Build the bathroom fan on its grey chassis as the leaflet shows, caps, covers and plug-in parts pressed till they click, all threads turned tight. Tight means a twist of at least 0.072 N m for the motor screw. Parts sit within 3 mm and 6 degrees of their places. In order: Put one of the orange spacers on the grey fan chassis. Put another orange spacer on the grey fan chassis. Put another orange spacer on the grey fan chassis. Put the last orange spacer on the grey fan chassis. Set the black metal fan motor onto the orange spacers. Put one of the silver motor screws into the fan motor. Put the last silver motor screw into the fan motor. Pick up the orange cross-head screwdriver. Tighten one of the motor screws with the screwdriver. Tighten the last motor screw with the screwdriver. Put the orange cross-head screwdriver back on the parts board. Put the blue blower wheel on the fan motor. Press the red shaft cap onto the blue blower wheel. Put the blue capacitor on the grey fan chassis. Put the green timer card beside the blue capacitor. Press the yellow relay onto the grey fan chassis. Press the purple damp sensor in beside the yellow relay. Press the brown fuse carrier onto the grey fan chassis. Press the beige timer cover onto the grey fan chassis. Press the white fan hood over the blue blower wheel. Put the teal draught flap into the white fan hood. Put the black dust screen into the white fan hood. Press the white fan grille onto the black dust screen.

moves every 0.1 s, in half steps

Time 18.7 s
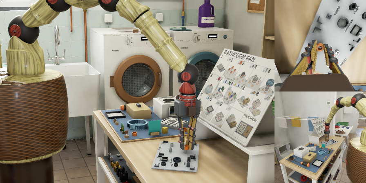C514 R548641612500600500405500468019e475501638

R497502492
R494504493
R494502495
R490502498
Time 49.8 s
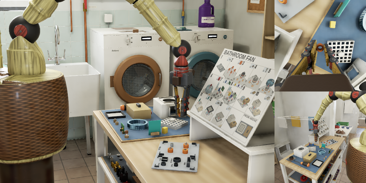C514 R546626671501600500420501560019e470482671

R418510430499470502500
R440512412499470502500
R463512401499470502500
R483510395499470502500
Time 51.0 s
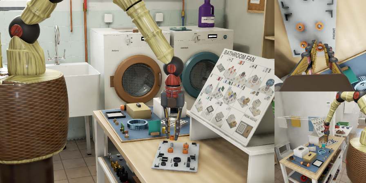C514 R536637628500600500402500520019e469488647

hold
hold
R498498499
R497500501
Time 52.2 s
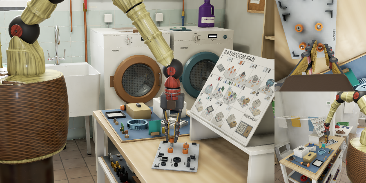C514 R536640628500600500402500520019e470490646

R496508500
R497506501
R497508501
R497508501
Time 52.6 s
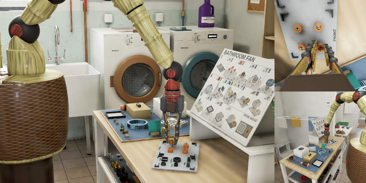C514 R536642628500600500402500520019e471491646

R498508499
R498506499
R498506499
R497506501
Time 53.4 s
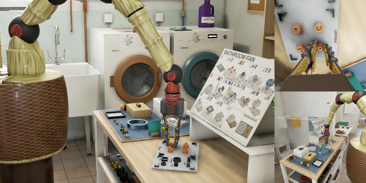C514 R536645628500600500402500520019e472494646

hold
R496496500
hold
R496496500500500500511
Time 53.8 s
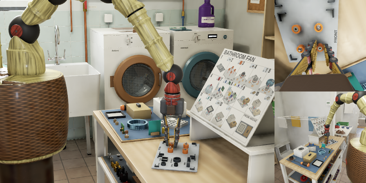C514 R535645628500600500402500520019e472493646

R497496501
R499494502
hold
hold
hold
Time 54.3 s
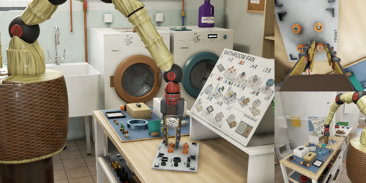C514 R536644628500600500402500520031e472493646

hold
hold
hold
R496478500
R496458503
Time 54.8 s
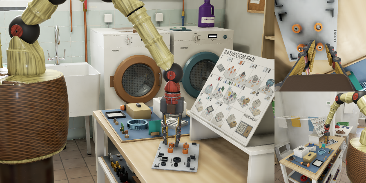C514 R536642628500600500402500520030e471493646

R497436512498498499500
R492428527500496500525
R492430549500492500500
R490440568500486500500
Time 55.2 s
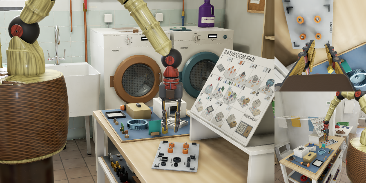C514 R535629636501600500401501516030e467482650

R489456588499482502500
R490466601500478500500
R488478609502476501500
R489484612502476501500
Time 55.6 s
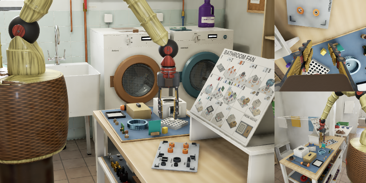C514 R533623657501600500400501500051e463475662

R489488612502476501500
R491488613502476501500
R493488614502476501500
R494488615500476500500
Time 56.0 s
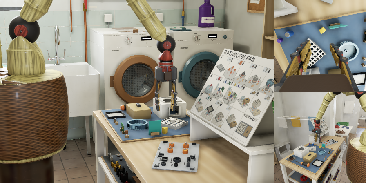C514 R532621680500600499402500482055e462473675

R495488613500476500500
R495488613502476501500
R497490614502476501500
R500488613503476499500
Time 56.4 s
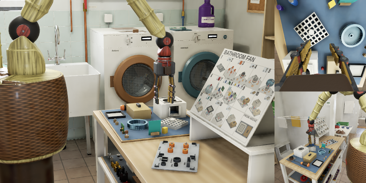C514 R532619704500600499406500465055e461473688

R502488614503476499500
R502488614502476501500
R503488614502476501500
R506488613501476498500
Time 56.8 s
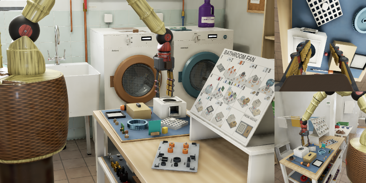C514 R534618728500600499414500449055e461476700

R504488613501476498500
R505488611502476501500
R509488613503476499500
R510496609503476499500
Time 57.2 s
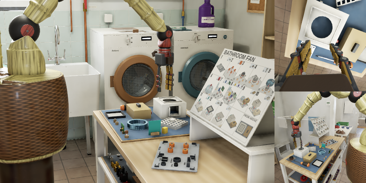C514 R536616752500600499424500435055e461481712

R511506603503478499500
R510520591500480500500
R507538570500484500500
R506552549503490499500
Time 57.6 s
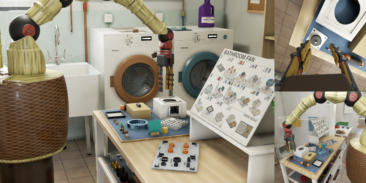C514 R538622770500600499433499426055e463492723

R501552525
R500540509
R500520500
hold
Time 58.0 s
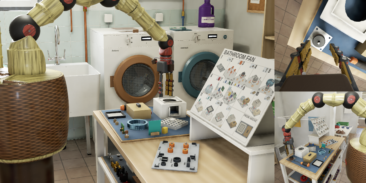C514 R539630772500600500434500425055e465500726

hold
hold
hold
hold
R499498497
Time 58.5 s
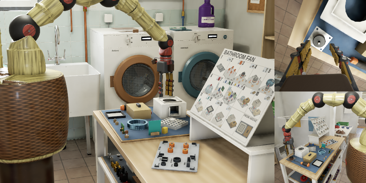C514 R539630772500600500434500425055e465500726

R500498496
hold
hold
hold
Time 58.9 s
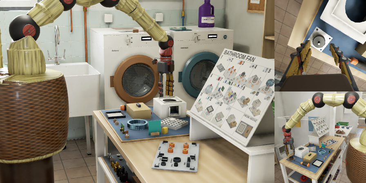C514 R539630772500600500434500425056e465500726

R503512499
R507528499
R505542498
R503542499500500500479
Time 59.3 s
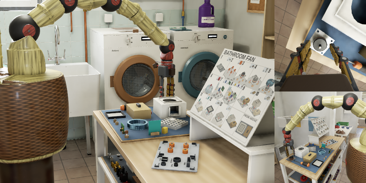C514 R540637772500600500434500425055e467505726

R499536497
R499524497
R497512496
R496502498
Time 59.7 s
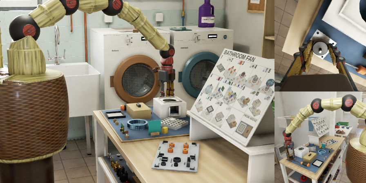C514 R540642772500600500434500425045e468510727

hold
hold
hold
hold
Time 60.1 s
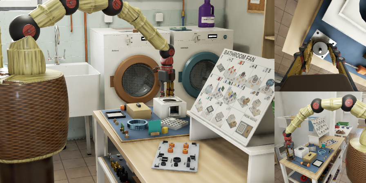C514 R540642772500600500434500425045e468510727

hold
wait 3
R496478498
R496456498
R498426495
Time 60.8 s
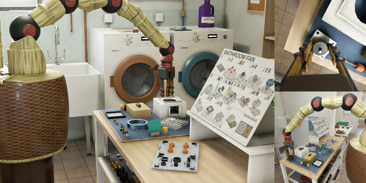C514 R540637772500600500434500425044e467507727

R496406485
R493400472
R492406461500502500500
R489424448499504502500
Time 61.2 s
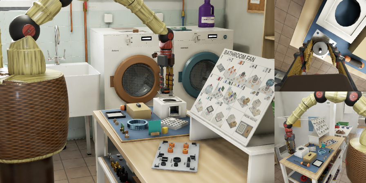C514 R539619766501600501433501426044e463491722

R489438439499504502500
R488458428499504502500
R488470419500506500500
R484484408499508502500
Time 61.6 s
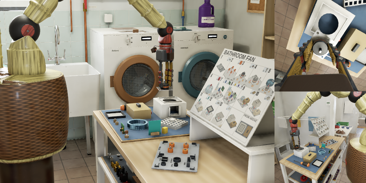C514 R536611751501600501430501428044e460480713

R484492397497508501500
R485500391497506501500
R486504389500508500500
R489504388500508500500
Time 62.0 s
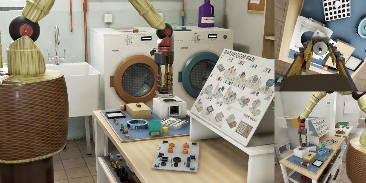C514 R533612729500600501426501432044e459473702

R489504387498508499500
R491504387497508501500
R493504388497508501500
R497502390498508499500
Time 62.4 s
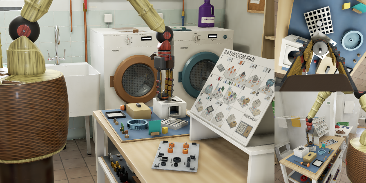C514 R532614705500600500423500437044e459470690

R497504390498508499500
R499502389500508500500
R502502388500506500500
R504504389498506499500
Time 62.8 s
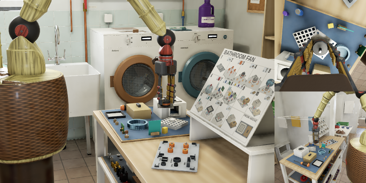C514 R533616682500600501420501441044e460470678

R504504389497508501500
R507502391497508501500
R510502390498508499500
R510504390498508499500
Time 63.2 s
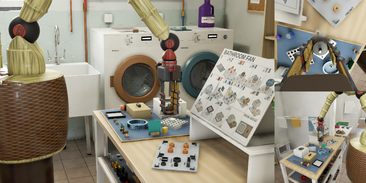C514 R535618658500600501416500445044e462472666

R513504389498508499500
R516504390498508499500
R517506393498508499500
R517516398498506499500
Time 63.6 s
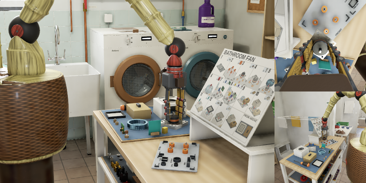C514 R538620635500600501413500450044e464476653

R516526406498506499500
R514542425498506499500
R510552445
R505550471
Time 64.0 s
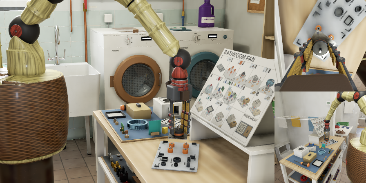C514 R541630620499600500412500453044e469486644

R501538489
R498518499
hold
R497494501
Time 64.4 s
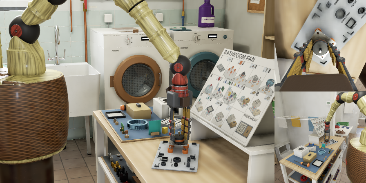C514 R542634620500600500412500453044e470490643

hold
hold
hold
hold
R498494504
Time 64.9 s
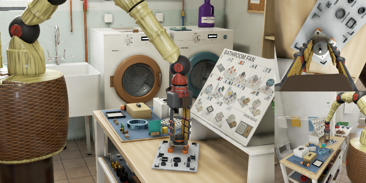C514 R542635620500600500412500453044e471491643

hold
hold
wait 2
R496498498
hold
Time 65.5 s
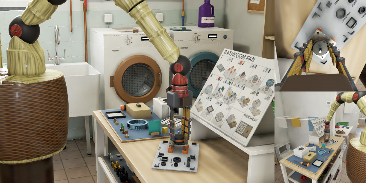C514 R542635620500600500412500453044e471491643

R497500501
R497500501501502498500
R497500501
R498498499
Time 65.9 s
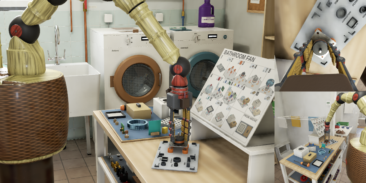C514 R542636620501600500411501454044e471491642

R498500499
R496502500
R496504500
R497506501
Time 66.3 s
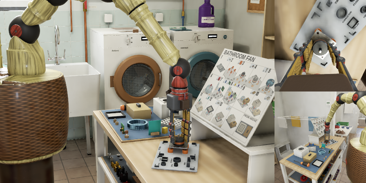C514 R542637620501600500411501454044e471493642

R497506501
R497504501
hold
R497494501
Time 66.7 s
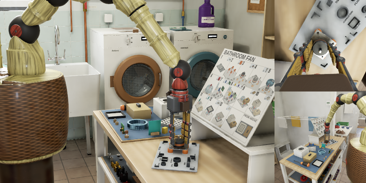C514 R542639620500600500411500454044e472494642

hold
hold
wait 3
R497494501500500500510
hold
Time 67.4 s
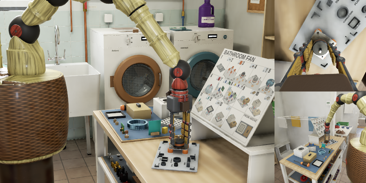C514 R542639620500600500411500454044e472494642

hold
hold
R496496500
hold
